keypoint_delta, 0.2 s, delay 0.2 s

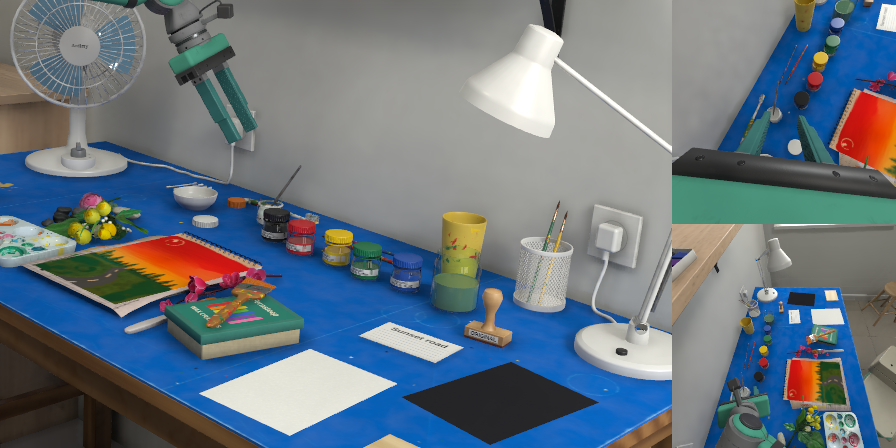R -137 421 1956, 53 85 -6, -41 18 -90, 50. Camera 602, 2 29 96, 100 -8 0

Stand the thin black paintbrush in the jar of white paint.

R490491495500501497499500498
